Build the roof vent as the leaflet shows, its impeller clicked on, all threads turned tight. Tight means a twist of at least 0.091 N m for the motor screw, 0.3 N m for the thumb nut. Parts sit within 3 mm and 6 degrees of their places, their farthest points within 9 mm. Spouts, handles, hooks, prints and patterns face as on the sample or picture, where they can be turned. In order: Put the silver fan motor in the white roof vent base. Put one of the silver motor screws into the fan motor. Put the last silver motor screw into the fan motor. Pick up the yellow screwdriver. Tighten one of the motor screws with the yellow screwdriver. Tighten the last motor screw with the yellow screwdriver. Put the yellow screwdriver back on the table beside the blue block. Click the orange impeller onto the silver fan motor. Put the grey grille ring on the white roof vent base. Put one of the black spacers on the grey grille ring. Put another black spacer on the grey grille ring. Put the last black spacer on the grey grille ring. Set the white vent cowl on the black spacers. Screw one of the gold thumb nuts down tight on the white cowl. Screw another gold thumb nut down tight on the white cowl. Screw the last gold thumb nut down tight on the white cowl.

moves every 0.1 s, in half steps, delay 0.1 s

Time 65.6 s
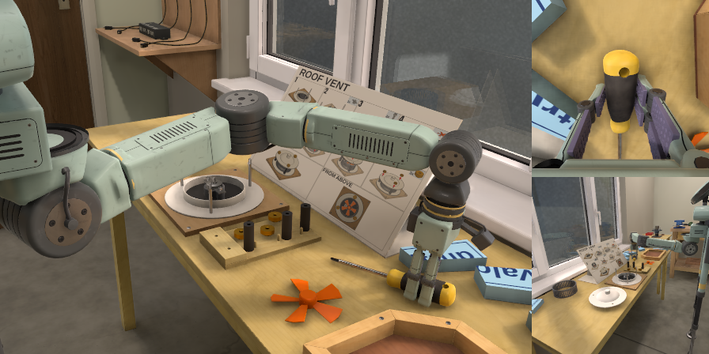C524 R570639446494600504442500418038e490577479

hold
hold
R500484500
R500464500
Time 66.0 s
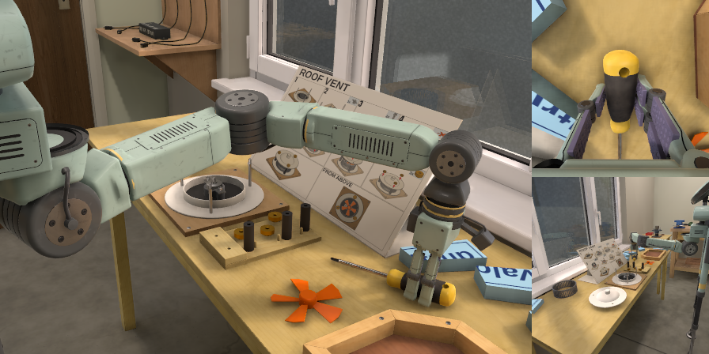C524 R570638446494600504442500418037e490577479

R496442508501498496500
R490428516504494492500
R480422536505490484500
R471422554505486475500
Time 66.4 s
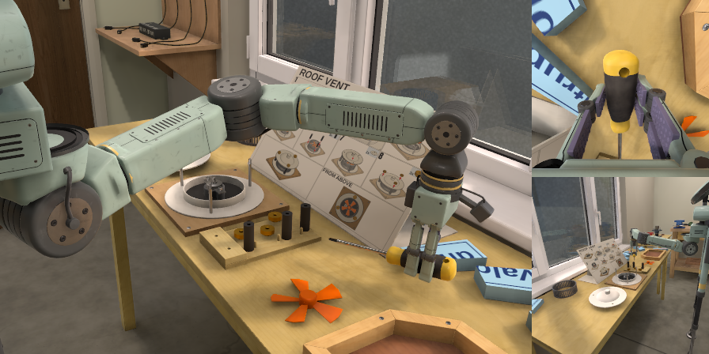C524 R568625448499600505445504417037e488570481

R463428567505482469500
R456432571505480465500e394472562
R451440570503480465500
R448444572503480465500
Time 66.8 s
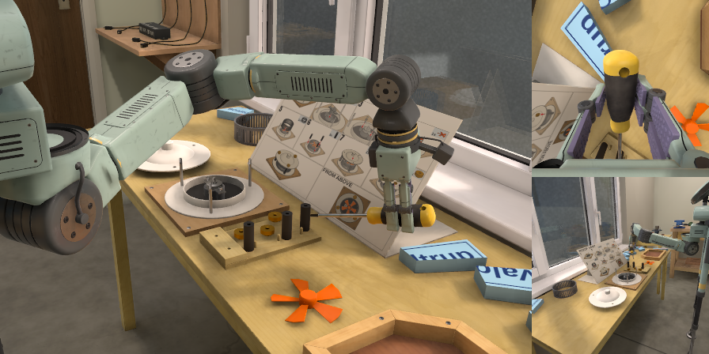C524 R560610462523597511460519411037e468562493

R441446572502482466500
R437448571501482464500
R436454567499484465500
R433456566497484465500
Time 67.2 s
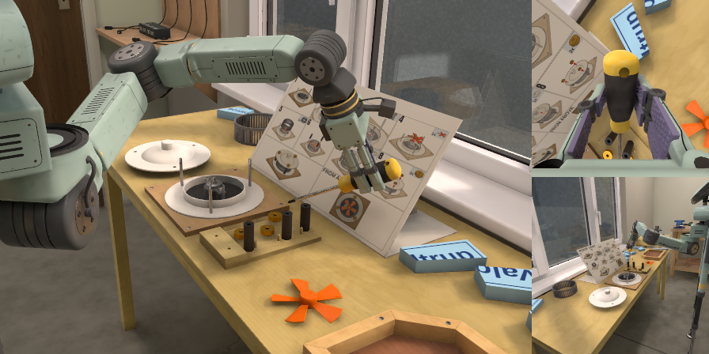C524 R547598478546587516479529406037e440561503

R427458568497484465500
R426462564498486467500
R424466563496486468500
R419468562495488466500
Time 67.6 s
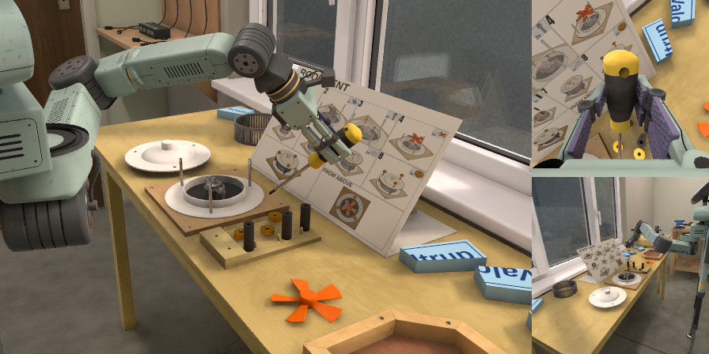C524 R531590492565573521498530404037e411568506

R417470563495488466500
R417474561493490466500
R416478559491490467500
R415482557491492467500
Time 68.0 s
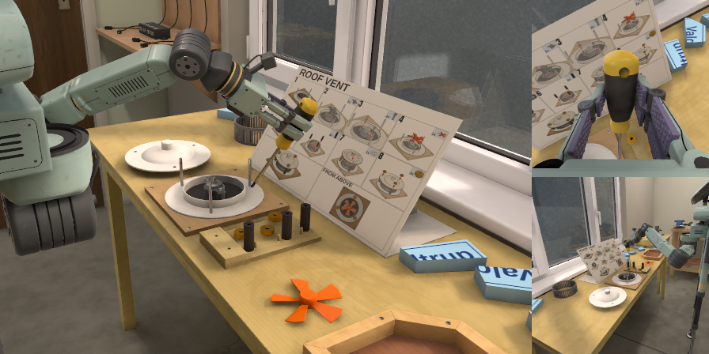C524 R513583505580554524513523404037e385586500

R413486556493492466500
R412488554493494466500
R412492554492494469500
R411498556490494470500
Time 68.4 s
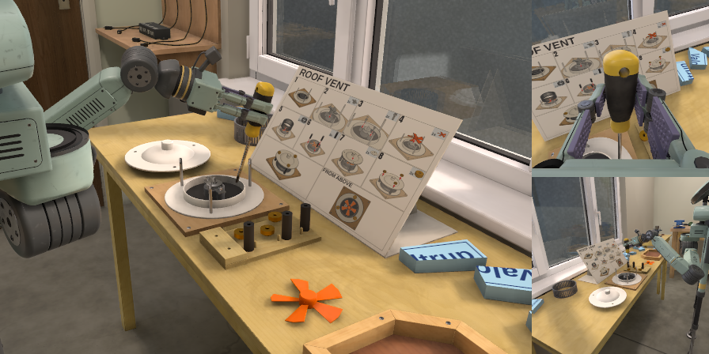C524 R496580516590536526522515403037e368610487

R416504552492496469500
R424508546493498471500
R449516531494498481500
R472520517497498490500
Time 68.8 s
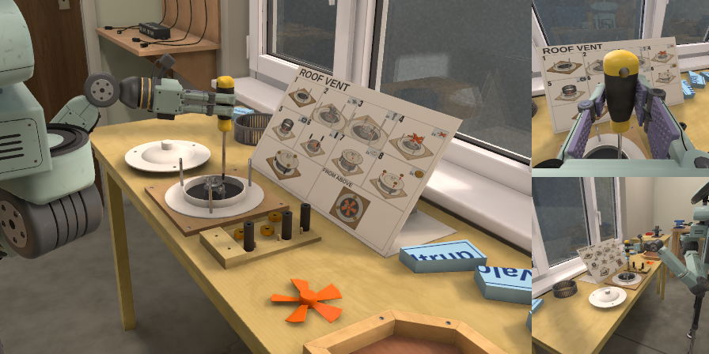C524 R478581527595516527527503404037e365632472

R491516505
R498506501
hold
hold
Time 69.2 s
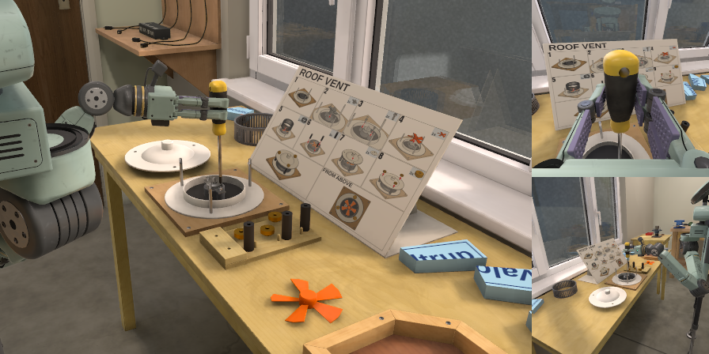C524 R474584530595513527527500404037e366637468

R499506498500500500504
R499512496
R499514496
R499512498
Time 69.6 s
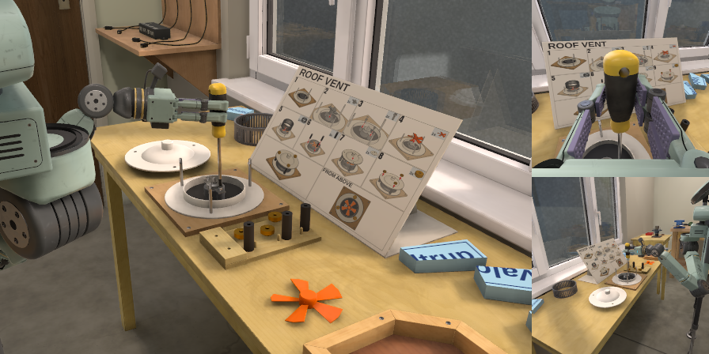C524 R474585529595512527528500404037e366639468

R503508501
hold
R503504503
R499504504
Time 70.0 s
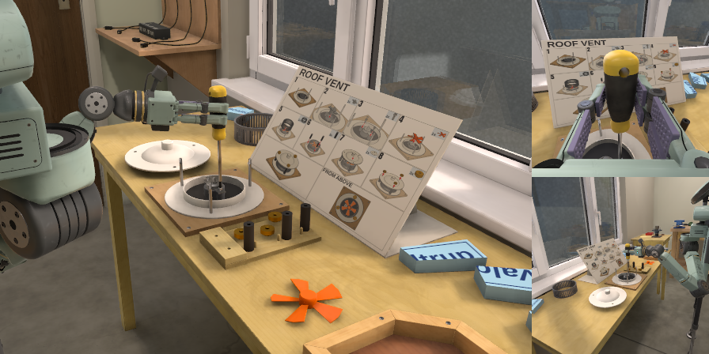C524 R474586529595512527527500404037e366640467

R496504501
R496504499
R499504496
R503504495
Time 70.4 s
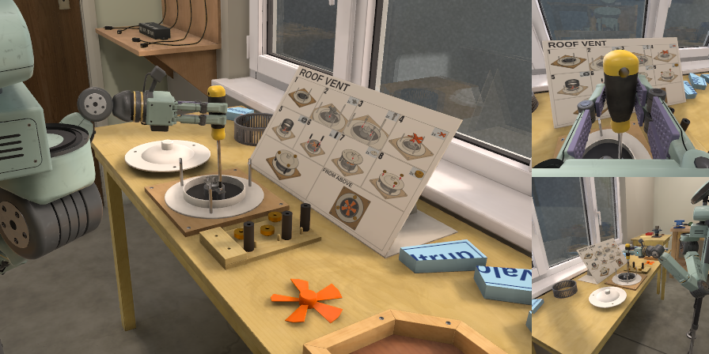C524 R473586529595512527528500404037e366640466

R506504498499502503500
R506504500
R503506501
R501508502
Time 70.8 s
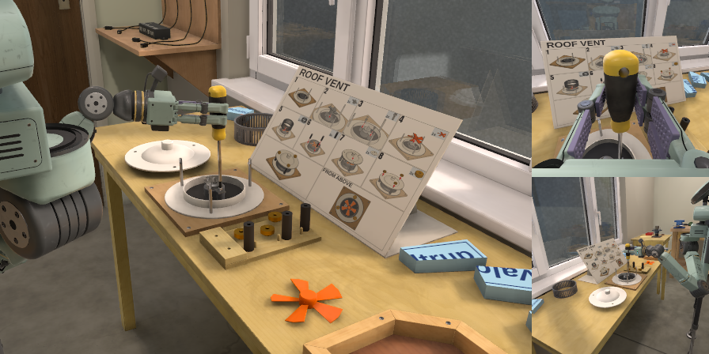C524 R474586529596513527527501404037e366640467

R501510502
hold
hold
R503510501495500516500
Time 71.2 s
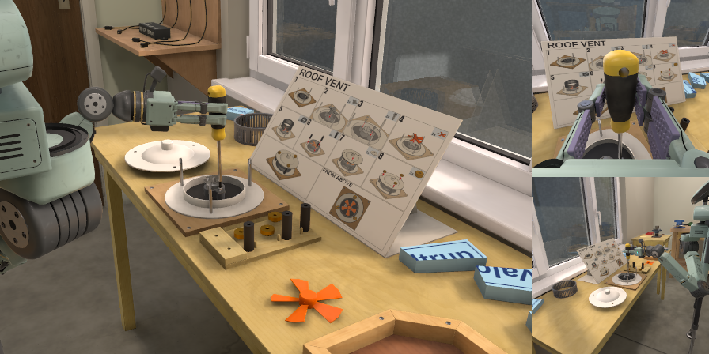C524 R473586529596512527527501404037e366640466

R503512501489500531500
R503512501487500538500
R503512501486500540500
R504512501486500542500
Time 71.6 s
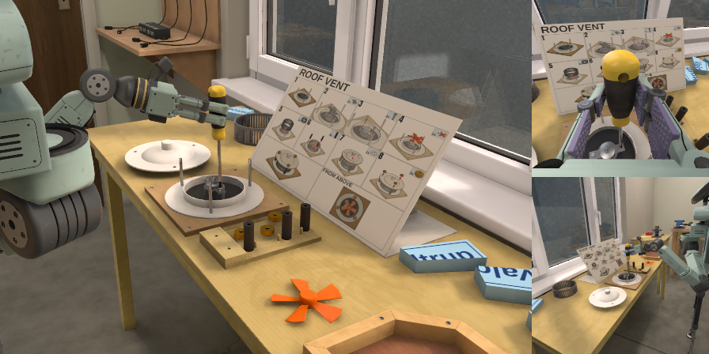C524 R473587529592528526527501404038e362628472

R502510499486500542500
R504510499486500542500
R503510501486500542500
R504508501486500540500
